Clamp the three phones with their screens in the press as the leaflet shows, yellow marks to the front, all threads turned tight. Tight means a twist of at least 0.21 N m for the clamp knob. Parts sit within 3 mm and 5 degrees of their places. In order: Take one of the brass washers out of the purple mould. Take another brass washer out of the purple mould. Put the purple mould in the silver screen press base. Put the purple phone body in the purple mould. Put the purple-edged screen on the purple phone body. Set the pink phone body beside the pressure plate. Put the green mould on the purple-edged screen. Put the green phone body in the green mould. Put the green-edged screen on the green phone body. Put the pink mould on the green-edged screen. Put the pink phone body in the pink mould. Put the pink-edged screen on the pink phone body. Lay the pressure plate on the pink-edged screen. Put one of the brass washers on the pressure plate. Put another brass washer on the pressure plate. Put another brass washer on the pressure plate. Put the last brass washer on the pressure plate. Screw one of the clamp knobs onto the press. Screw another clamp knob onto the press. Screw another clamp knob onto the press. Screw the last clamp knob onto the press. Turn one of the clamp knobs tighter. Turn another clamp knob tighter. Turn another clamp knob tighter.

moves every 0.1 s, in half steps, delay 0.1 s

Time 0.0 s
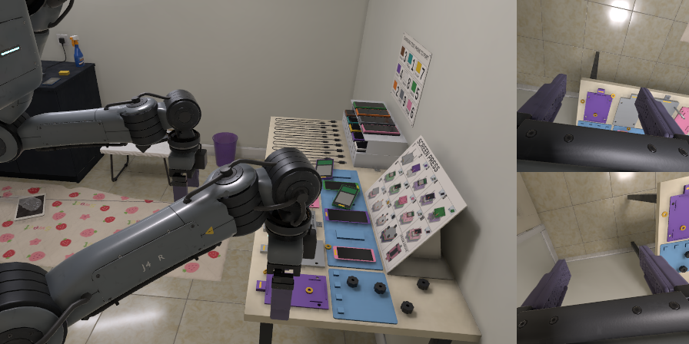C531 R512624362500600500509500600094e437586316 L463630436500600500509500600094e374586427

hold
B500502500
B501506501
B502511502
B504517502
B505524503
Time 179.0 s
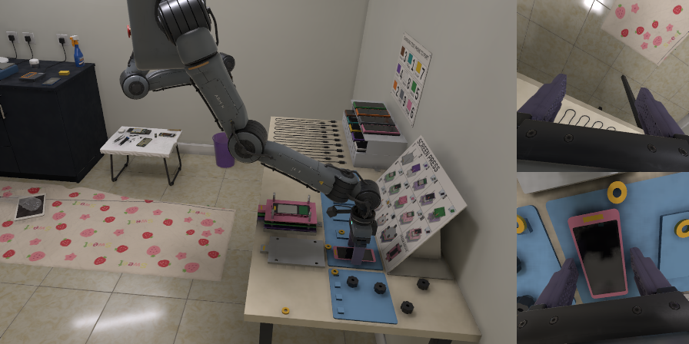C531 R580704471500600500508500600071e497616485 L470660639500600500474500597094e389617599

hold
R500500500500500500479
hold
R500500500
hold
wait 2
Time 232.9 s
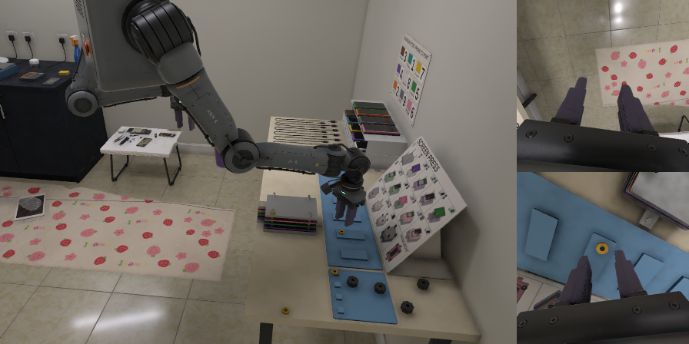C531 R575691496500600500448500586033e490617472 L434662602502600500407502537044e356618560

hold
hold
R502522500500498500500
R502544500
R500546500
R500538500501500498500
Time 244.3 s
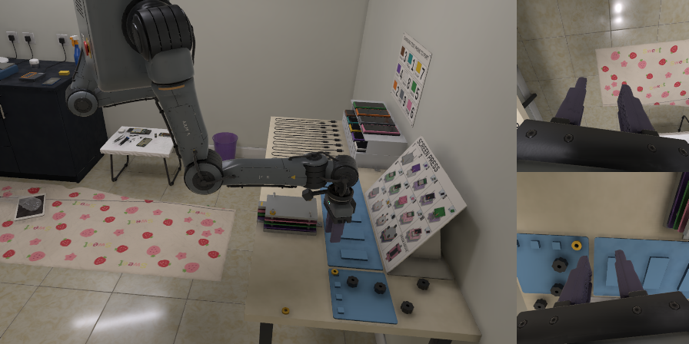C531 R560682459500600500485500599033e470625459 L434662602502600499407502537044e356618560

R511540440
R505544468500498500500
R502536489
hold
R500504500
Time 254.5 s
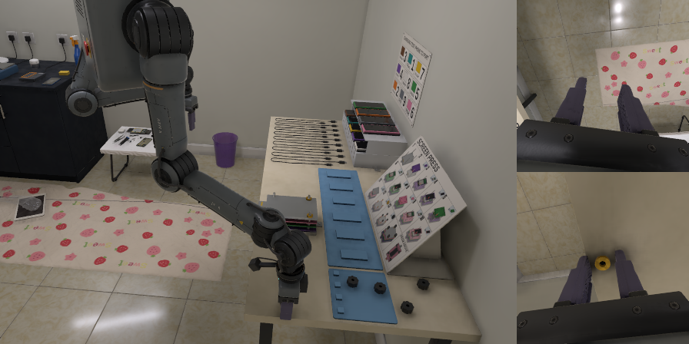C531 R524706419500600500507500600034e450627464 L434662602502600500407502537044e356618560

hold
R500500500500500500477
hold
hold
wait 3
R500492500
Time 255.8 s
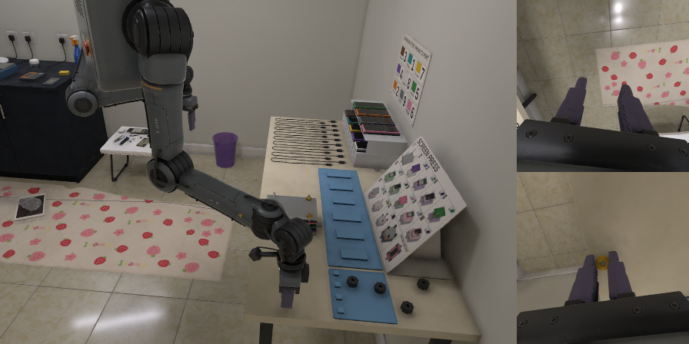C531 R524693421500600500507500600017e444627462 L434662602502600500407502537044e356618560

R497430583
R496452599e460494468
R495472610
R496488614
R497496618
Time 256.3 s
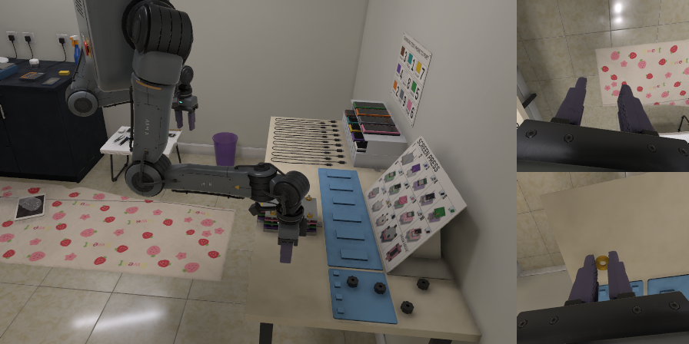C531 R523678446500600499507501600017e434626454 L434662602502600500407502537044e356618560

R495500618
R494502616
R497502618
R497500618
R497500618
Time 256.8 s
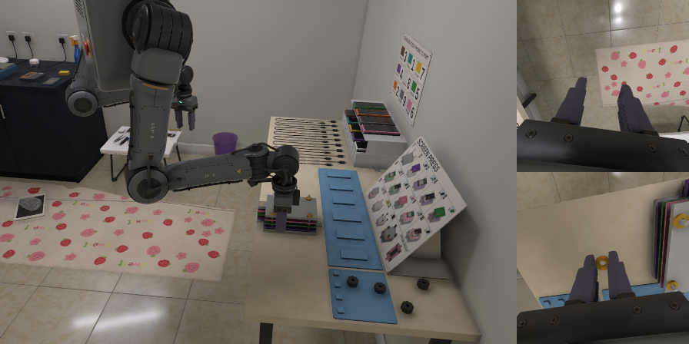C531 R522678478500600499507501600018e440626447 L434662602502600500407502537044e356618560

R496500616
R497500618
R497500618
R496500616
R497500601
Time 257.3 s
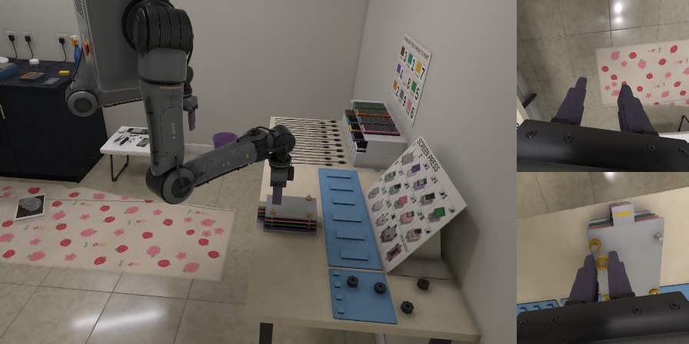C531 R520678510500600499507501600018e454627454 L434662602502600500407502537044e356618560

R498500581
R498500552
hold
R500500502
hold
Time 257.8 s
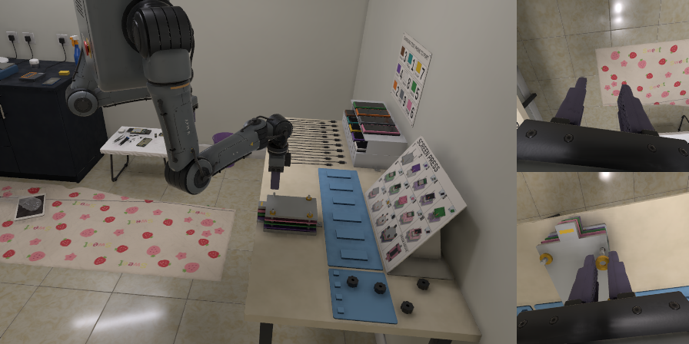C531 R520678525500600500507500600018e459627460 L434662602502600500407502537044e356618560

hold
R498516500
R498530499
R500530500
R500522500
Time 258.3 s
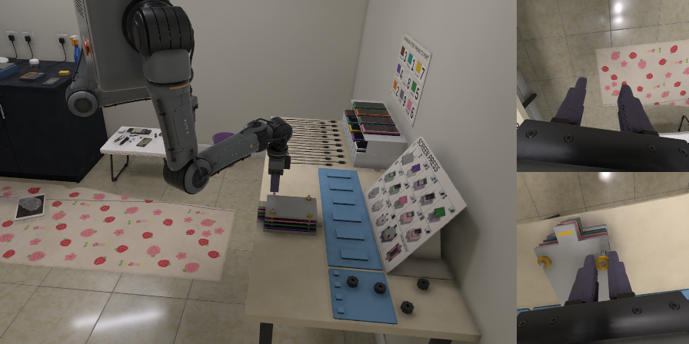C531 R520682525500600500507500600018e458627461 L434662602502600500407502537044e356618560

R500520500
R500520500
R500518500
R500514500
R500508500
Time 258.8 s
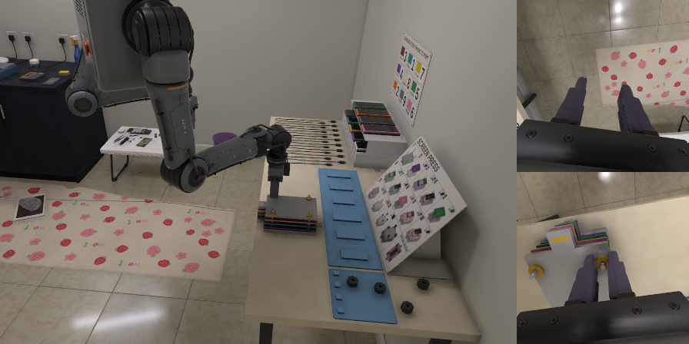C531 R520688525500600500507500600018e456627464 L434662602502600500407502537044e356618560

hold
R500500500
hold
R500500500500500500513
hold
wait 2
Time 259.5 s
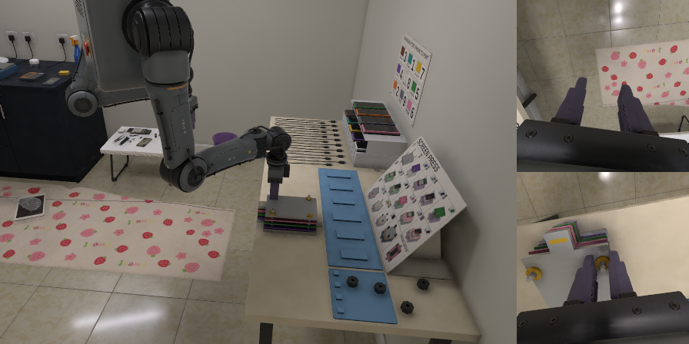C531 R520689525500600500507500600031e456627464 L434662602502600500407502537044e356618560

R500498500
R500484500
R500468500
R502460500
R502460500
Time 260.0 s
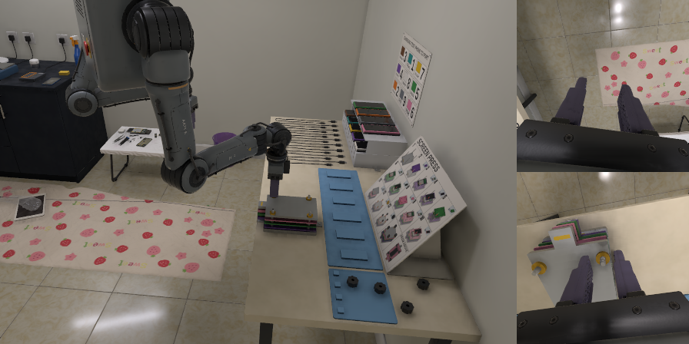C531 R520684525500600500507500600031e457627462 L434662602502600500407502537044e356618560

R500474500
hold
hold
hold
R513500478500492500515
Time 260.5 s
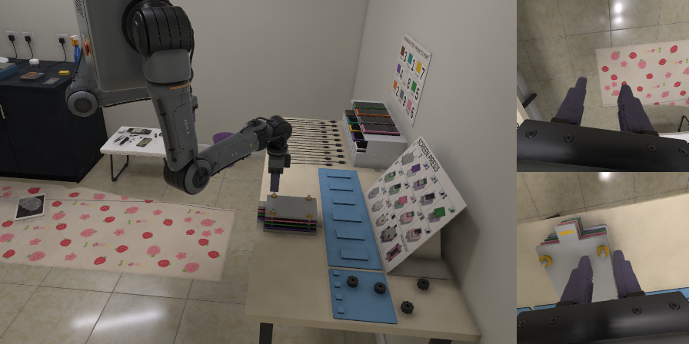C531 R520680525500600500507500600031e459627461 L434662602502600500407502537044e356618560

R529500456500482500500
R542500433500474500500
R551500418500468500500
R553500412500466500500
R555500411500466500500
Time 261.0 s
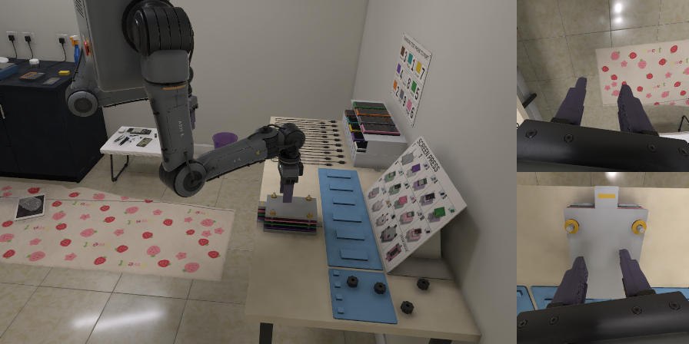C531 R531680506499600500482500598046e455627459 L434662602502600500407502537044e356618560

R557500411500466498500
R557500411500464498500
R555500411498464500500
R557500411498466500500
R557500411500466498500
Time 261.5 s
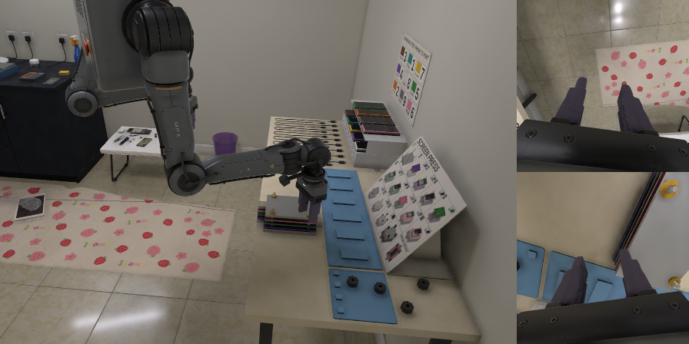C531 R547680482499600500451500587046e459627460 L434662602502600500407502537044e356618560

R557498411500464498500
R555500411498464500500
R557500409498466500500
R555502411500466500500
R554508414500466498500
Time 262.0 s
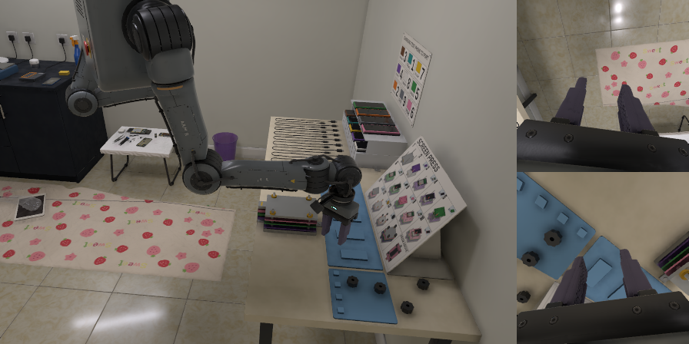C531 R562680457499600500424499565046e472625459 L434662602502600500407502537044e356618560

R549516421500468498500
R543524428500474500500
R530534452500482500500
R515538476500490498500
R503526493
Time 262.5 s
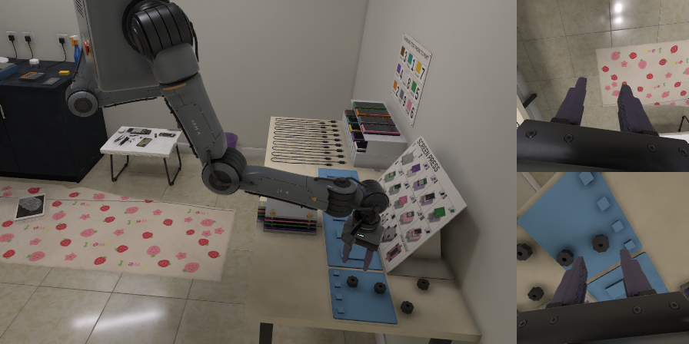C531 R572687441500600500412500548046e483621453 L434662602502600499407502537044e356618560

R500510500
hold
hold
R500526500500502500500
R500552500500504500500
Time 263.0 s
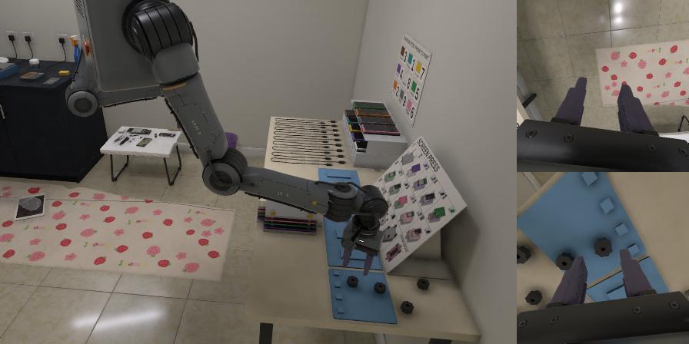C531 R572691441500600500412500548046e484621452 L434662602502600500407502537044e356618560

R500554500
R500546502
R500536500
R500524500
R500512500
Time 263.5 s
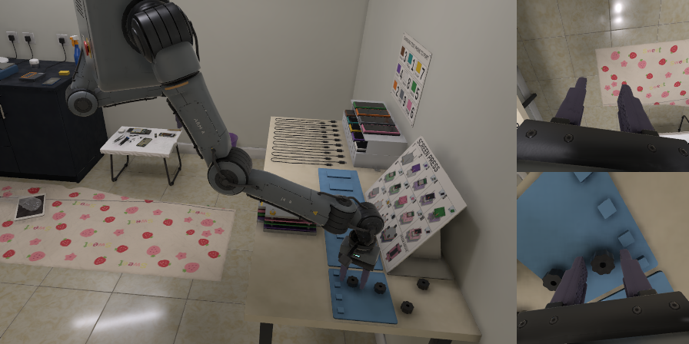C531 R572703441500600500413500549046e487619451 L434662602502600500407502537044e356618560

hold
hold
hold
R500500500500502500476
hold
hold
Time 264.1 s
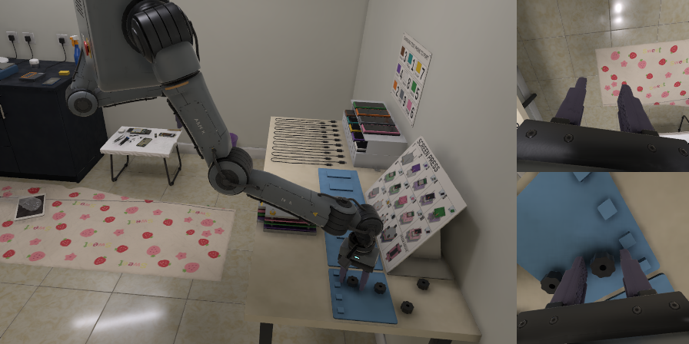C531 R572703441500600500413500550046e487619451 L434662602502600500407502537044e356618560

hold
hold
hold
R500490500
R500474500500500500504
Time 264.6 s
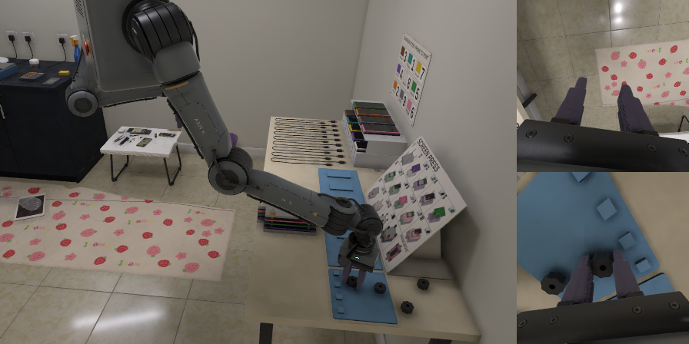C531 R572703441500600500413500550029e487619451 L434662602502600500407502537044e356618560

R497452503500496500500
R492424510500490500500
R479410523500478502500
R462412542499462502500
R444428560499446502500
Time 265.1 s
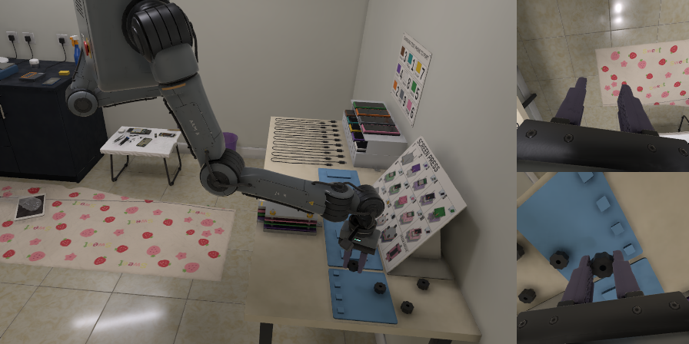C531 R569685445501600500408501539029e478623455 L434662602502600500407502537044e356618560

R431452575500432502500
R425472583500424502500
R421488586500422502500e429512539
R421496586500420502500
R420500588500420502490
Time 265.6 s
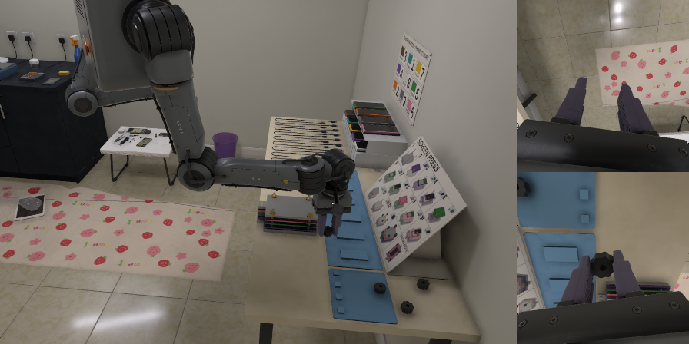C531 R552675463501600499402500481029e463627465 L434662602502600500407502537044e356618560

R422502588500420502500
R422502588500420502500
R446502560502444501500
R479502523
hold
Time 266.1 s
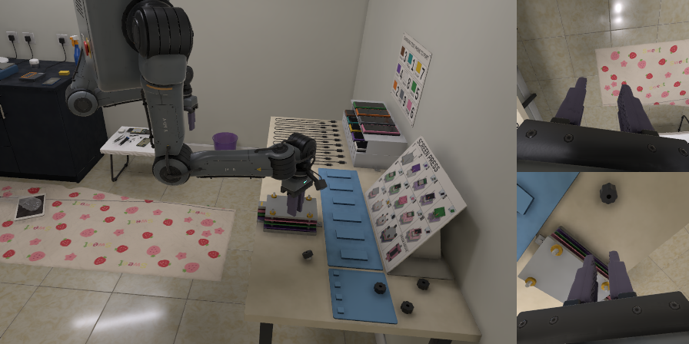C531 R532675485500600500438500422019e447627471 L434662603502600500407502537044e356618560

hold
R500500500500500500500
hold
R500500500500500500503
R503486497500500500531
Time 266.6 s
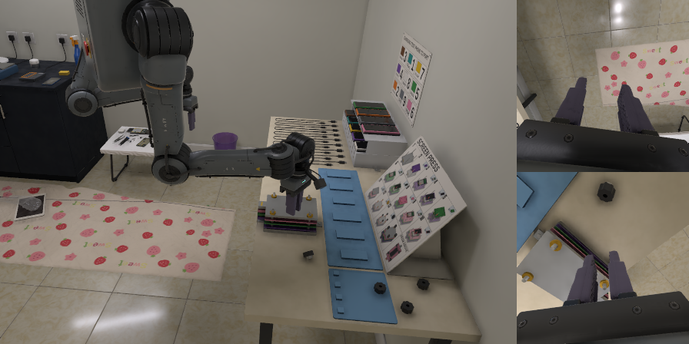C531 R532675485500600500438500422019e447627472 L434662602502600500407502537044e356618560

R508462490e505498519
R529454473e521498518
R557468444
R568482431
R558492439
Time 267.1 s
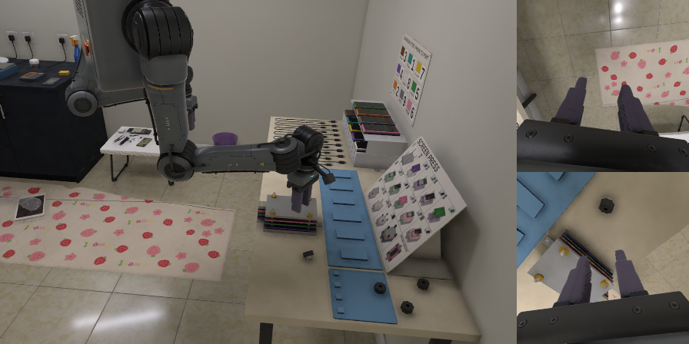C531 R541667477500600500438500422049e456626475 L434662602502600500407502537044e356618560

R535498463
R513502485
hold
hold
hold
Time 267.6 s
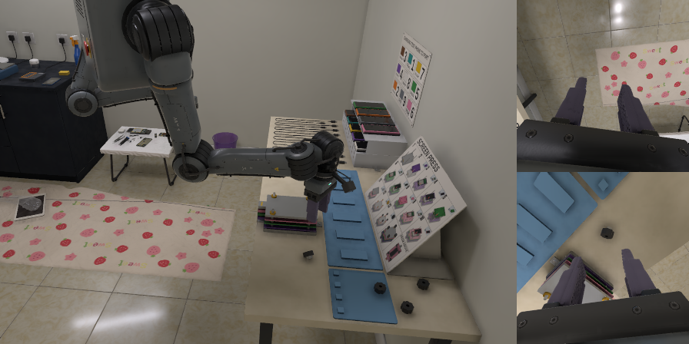C531 R547666470500600500438500422050e461626474 L434662602502600500407502537044e356618560

hold
R500520500494514493493
R499546502487530487500
R492568502479542482500
R490584502475550479500
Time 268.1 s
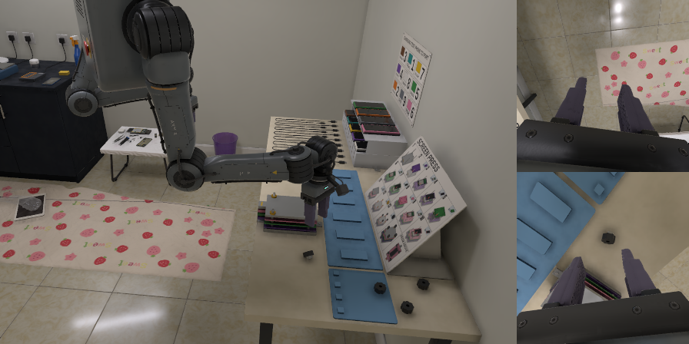C531 R547675471508599489424499435050e457627457 L434662602502600499407502537044e356618560

R486596503475550481500
R486598501478546485500
R491582498485530489500
R496562493493514496500
R500544490498506499500
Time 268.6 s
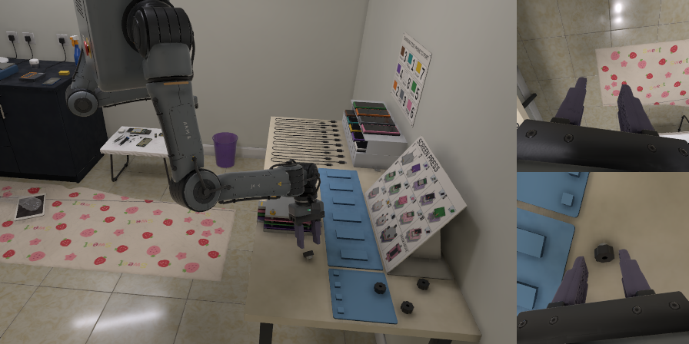C531 R544698470512594468407500464043e468622435 L434662602502600500407502537044e356618560

R504534489
R504526493
R503520495
R501510496
hold
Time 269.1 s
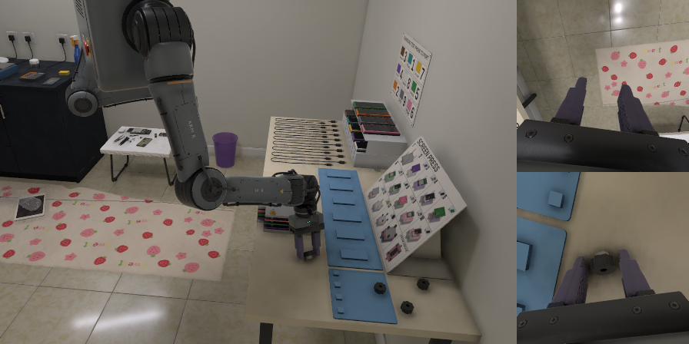C531 R545704468512594468406500465043e471622435 L434662602502600500407502537044e356618560

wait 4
R499500502
hold
hold
hold
R500500500500500500479
hold
hold
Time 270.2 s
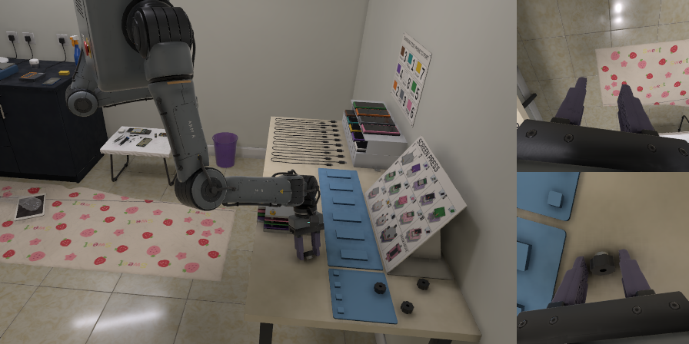C531 R545704468512594468406500465043e470622435 L434662602502600500407502537044e356618560

hold
hold
hold
R500498500
R500484500
R500472500502500501500
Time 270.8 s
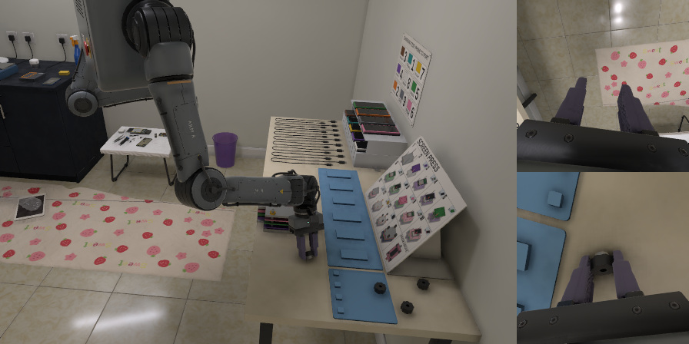C531 R545704468512594468406500465029e470622435 L434662602502600500407502537044e356618560

R499478502513500505500
R495490505525500509500
R493498506529500512500
R493500506534500513500
R493500506536500512500
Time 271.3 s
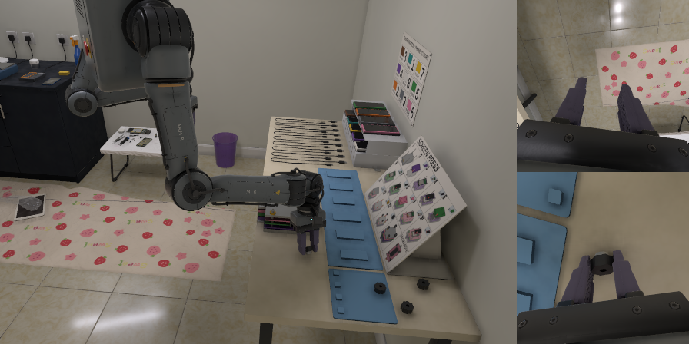C531 R544700469505599486406500465029e460626446 L434662602502600500407502537044e356618560

R491500504534500513500
R491500504534500515500
R493498504534500515500
R493498506534500513500
R493498504532500513500
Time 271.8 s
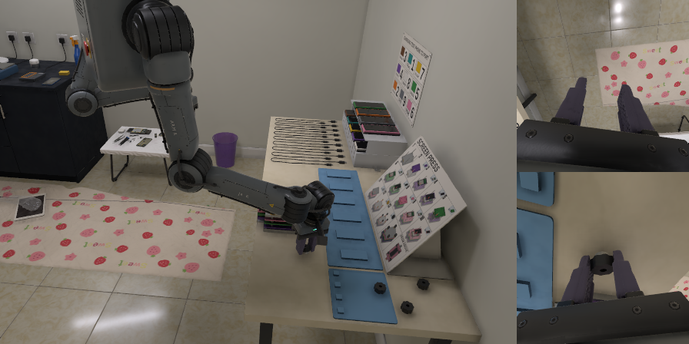C531 R541700471493598520406500465029e464626470 L434662602502600500407502537044e356618560

R493498504527500512500
R495498503520500508500
R498500500509500504500
R500500500
hold
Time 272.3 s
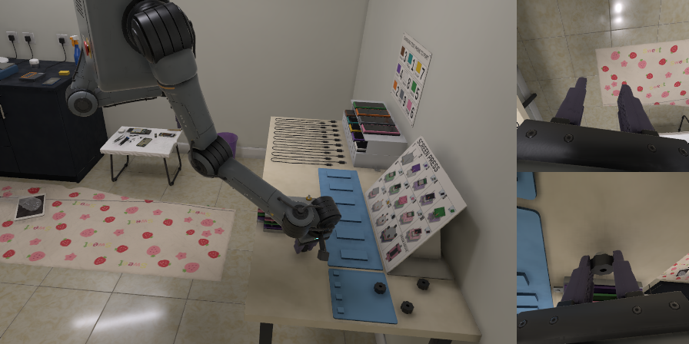C531 R540699472486591538406500465029e472623476 L434662602502600500407502537044e356618560

hold
R500512498
R500524498
R500524498e495504487
R500518500
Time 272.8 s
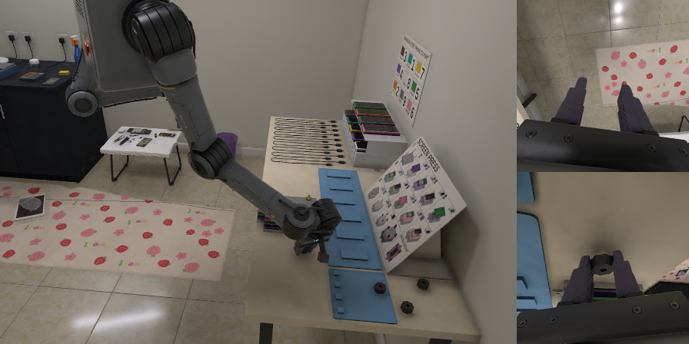C531 R540702472485591538407500465029e471624473 L434662602502600499407502537044e356618560

hold
R500502498
hold
hold
R500500502500500500515
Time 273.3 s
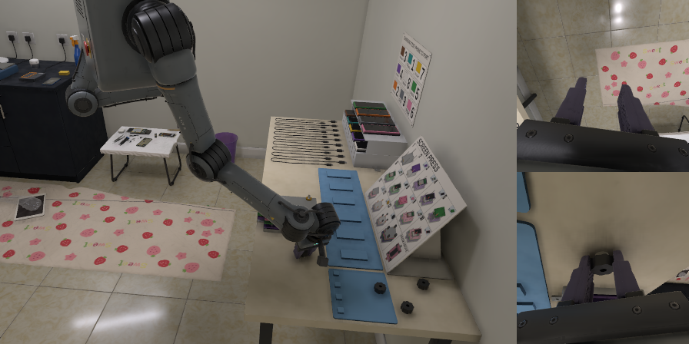C531 R540704472486591538406500465029e471624473 L434662602502600500407502537044e356618560

hold
hold
hold
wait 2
R500498498
R503486493
